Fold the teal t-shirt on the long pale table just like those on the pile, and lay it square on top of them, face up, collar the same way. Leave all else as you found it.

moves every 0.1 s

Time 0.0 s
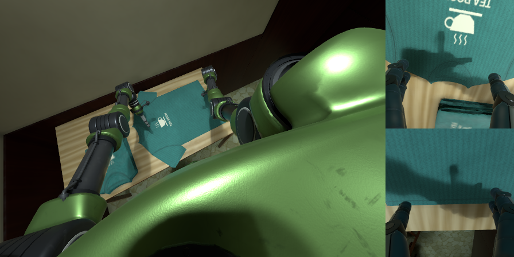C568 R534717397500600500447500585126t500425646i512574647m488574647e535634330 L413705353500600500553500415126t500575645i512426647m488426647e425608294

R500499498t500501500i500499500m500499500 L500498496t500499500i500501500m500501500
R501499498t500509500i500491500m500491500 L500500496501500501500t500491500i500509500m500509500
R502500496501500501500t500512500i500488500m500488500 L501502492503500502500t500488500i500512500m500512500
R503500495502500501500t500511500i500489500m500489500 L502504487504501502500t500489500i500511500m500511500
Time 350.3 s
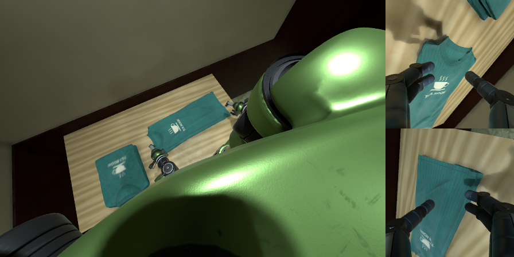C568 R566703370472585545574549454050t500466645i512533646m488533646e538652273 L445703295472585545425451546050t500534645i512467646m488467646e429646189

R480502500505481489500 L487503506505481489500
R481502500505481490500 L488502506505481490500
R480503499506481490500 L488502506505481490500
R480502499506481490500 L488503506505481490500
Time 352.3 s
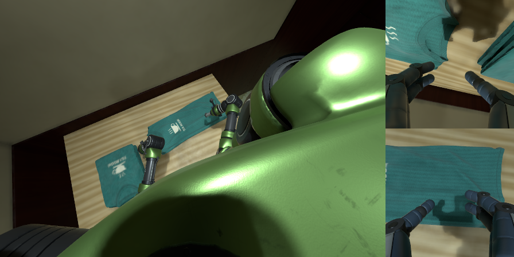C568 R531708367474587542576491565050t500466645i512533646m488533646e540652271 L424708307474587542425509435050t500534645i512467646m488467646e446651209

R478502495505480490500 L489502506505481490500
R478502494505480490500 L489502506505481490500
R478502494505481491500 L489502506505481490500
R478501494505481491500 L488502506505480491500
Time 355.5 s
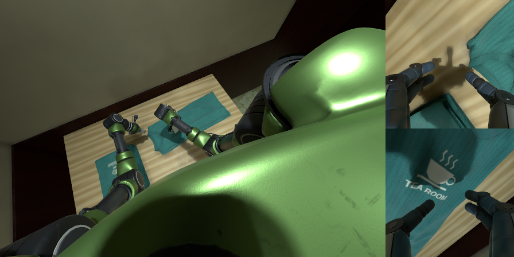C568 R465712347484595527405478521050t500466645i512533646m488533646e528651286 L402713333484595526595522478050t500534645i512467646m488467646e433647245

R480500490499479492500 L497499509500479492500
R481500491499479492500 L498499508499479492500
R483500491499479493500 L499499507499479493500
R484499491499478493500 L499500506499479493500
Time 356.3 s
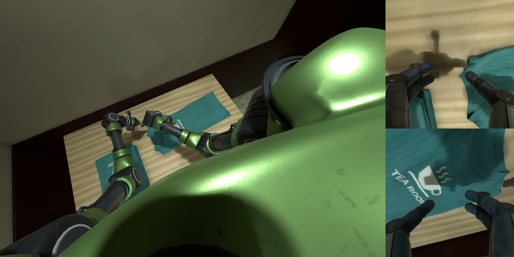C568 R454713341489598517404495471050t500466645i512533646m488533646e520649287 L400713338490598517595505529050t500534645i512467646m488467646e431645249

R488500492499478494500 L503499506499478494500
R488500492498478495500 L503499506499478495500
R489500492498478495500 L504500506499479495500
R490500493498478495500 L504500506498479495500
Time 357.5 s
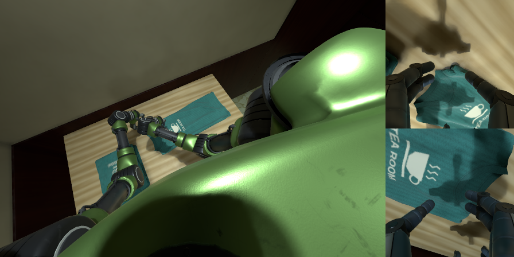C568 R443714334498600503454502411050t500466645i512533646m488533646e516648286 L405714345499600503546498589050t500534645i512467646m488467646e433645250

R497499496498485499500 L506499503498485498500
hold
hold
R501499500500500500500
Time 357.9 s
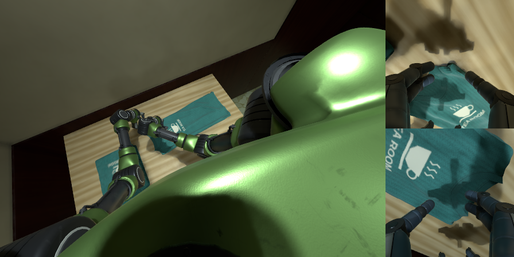C568 R442713333499600501467501406050t500466645i512533646m488533646e517648285 L406714346501600501533499594050t500534645i512467646m488467646e434645250

hold
hold
R500500499 B500500497
B501501488
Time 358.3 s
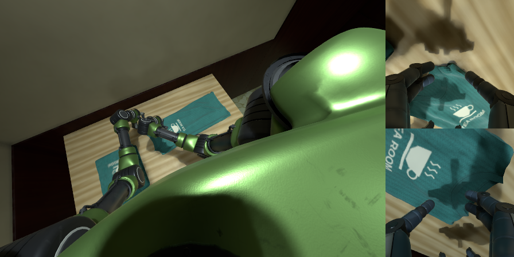C568 R442713333500600501466501406050t500466645i512533646m488533646e517648285 L406714346500600501534499594050t500534645i512467646m488467646e434645250

B502503476
B503505463
B504506452
R501499500 B504508442
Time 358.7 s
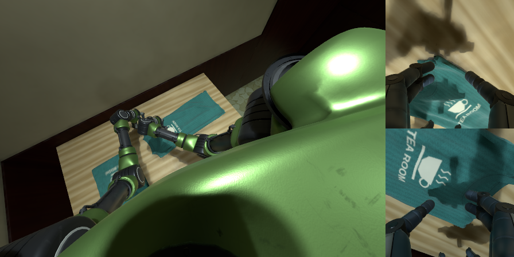C568 R442714333500600501466501406050t500466645i512533646m488533646e517648286 L406714346500600501534499594050t500534645i512467646m488467646e434645250

B505509435
B506509429
B506509425
B506509423
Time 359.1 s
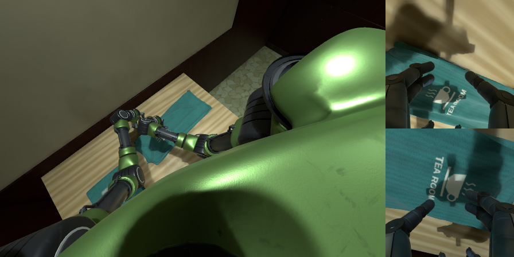C568 R442713333500600501466501406050t500466645i512533646m488533646e517648286 L406714346500600501534499594050t500534645i512467646m488467646e434645250

B506509425
B506509428
B505508434
B505507442
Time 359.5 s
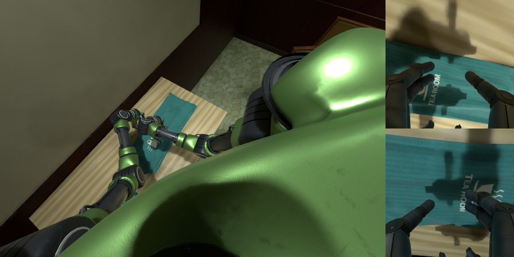C568 R442713333500600501466500406050t500466645i512533646m488533646e517648285 L406714346500600501534499594050t500534645i512467646m488467646e434645250

B504506452
B503505462
B501503474
B501501487
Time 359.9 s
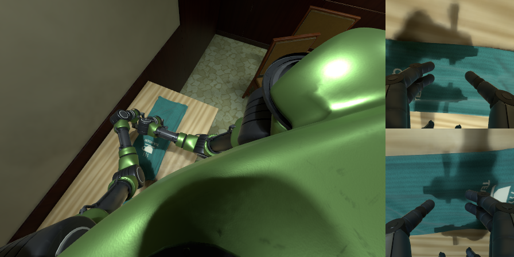C568 R442714333500600501466500406050t500466645i512533646m488533646e517648285 L406714345500600501534499594050t500534645i512467646m488467646e434645249

hold
hold
hold
R501504498 L501503498
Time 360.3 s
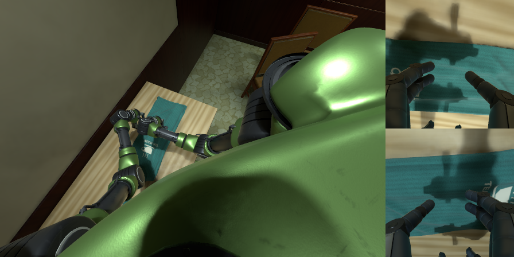C568 R442713333500600501466501406050t500466645i512533646m488533646e517648285 L406714346500600501534499594050t500534645i512467646m488467646e434645250

R501508497 L502508497
R502513496 L503513495
R502516495 L504516495
R502519494 L504519493
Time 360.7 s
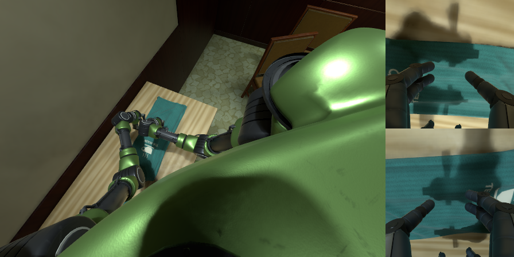C568 R442717332500600501466501406050t500466645i512533646m488533646e517648285 L407718344501600501534499594050t500534645i512467646m488467646e434646249

R502521494 L504521493
R502522494 L504522493
R502522494499500500500 L504521493
R502521494 L504520493499500500500
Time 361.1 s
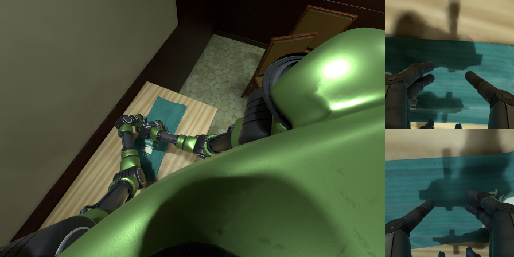C568 R443725330500600501466500406050t500466645i512533646m488533646e516648285 L408725342500600501534499594050t500534645i512467646m488467646e435646249

R502519494 L504519493
R502517495 L504516495
R501513496 L503513496
R501508497 L503508497
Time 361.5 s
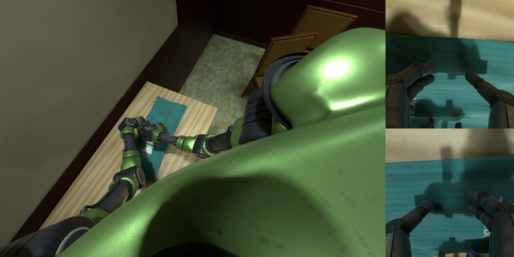C568 R443732328500600500466500406050t500466645i512533646m488533646e515648285 L409731341501600500534500594050t500534645i512467646m488467646e434646249

hold
hold
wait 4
R502500500 L501499500
hold
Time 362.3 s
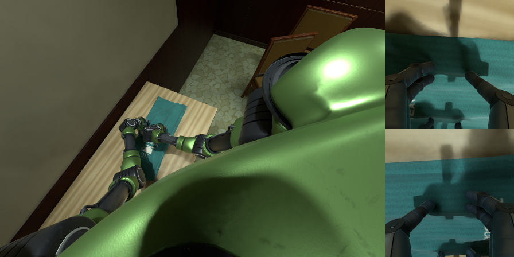C568 R443733328500600500466500406050t500466645i512533646m488533646e515648285 L409733340501600500534500594050t500534645i512467646m488467646e435646249

hold
R501499500
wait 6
R501502499 L501502499
R501504499 L501504499
R500506499 L501506499
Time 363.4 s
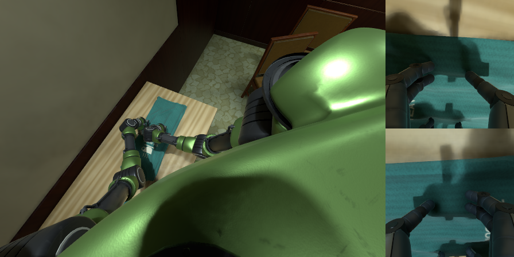C568 R444733328500600500466500406050t500466645i512533646m488533646e515648285 L409733340501600500534500594050t500534645i512467646m488467646e434646250

R500507500 L501506500
L501505500
hold
hold
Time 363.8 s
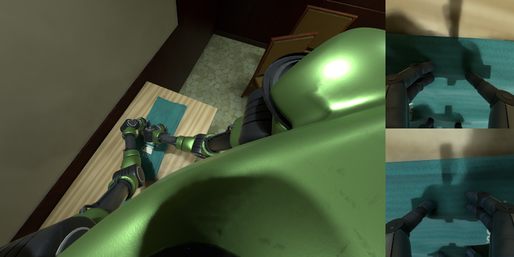C568 R443735328500600500466500406050t500466645i512533646m488533646e514647286 L409735341500600500534500594050t500534645i512467646m488467646e434645251

hold
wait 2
R501500499 L500500499
R501501499 L500501499
R501502499 L500503499
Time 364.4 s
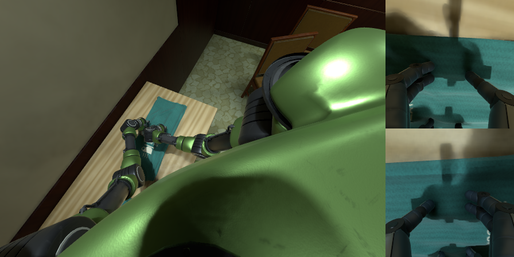C568 R444736328500600500466500406050t500466645i512533646m488533646e514647286 L409736340501600500534500594050t500534645i512467646m488467646e434645251

R501502499 L501504499
R501502500 L501504499
R501502500 L501504499
R501502500 L501504499
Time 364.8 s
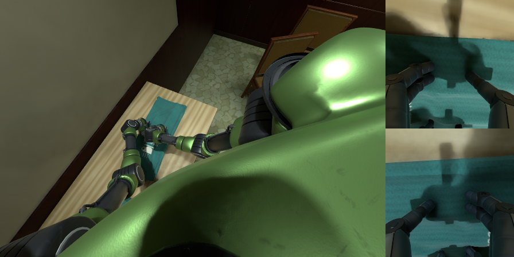C568 R444736329500600500466500406050t500466645i512533646m488533646e513647286 L409737341501600500533500594050t500534645i512467646m488467646e434645251

R501503499 L501504499
R500503499 L501504499
R500503499 L501503499
hold
R501502500 Li500500501
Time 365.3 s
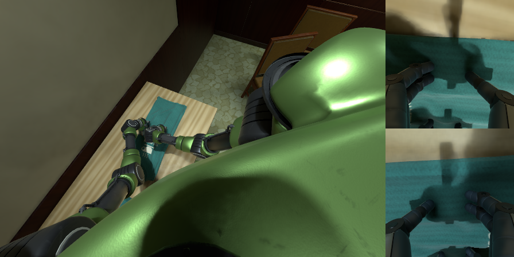C568 R443737329500600500466500406050t500466645i512533646m488532646e512647287 L409737341500600500533500594050t500534645i512467646m488467646e433644253

Rm500501501 L501502499t500500501
R501501500 Lm500500501
Rm500502501
Lm500500501
Lt500501500
hold
Rt500500501i500500501 Li500501500
hold
Rt500504500i500496500m500496500 Lt500496500i500505500m500505500
Rt500505500i500495500m500495500 Lt500495500
Rt500506500i500494500 Lt500495500i500505500m500505500
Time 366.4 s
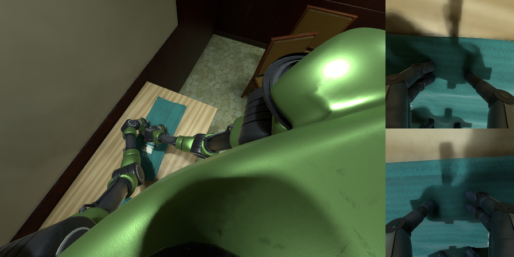C568 R443737329500600500466500406045t500469646i512531647m488531647e512647287 L409737341500600500533500594045t500531646i512469647m488469647e433644253

Rt500505500i500495500m500495500 Lt500495500i500505500m500506500
Rt500506500i500494500m500495500 L501502498t500494500i500505500
Rt500506500i500494500m500495500 Li500505500m500506500
R501501499t500506500i500494500m500495500 Lt500494500i500505500m500506500
